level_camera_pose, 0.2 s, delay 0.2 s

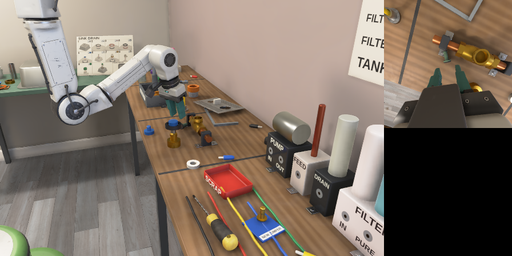R -60 423 1067, 16 97 19, 75 0 -66, 36. Camera 497, -1 41 91, 100 1 0
R485606517516597519575500434036

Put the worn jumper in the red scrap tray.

R485608517515598516575500434036
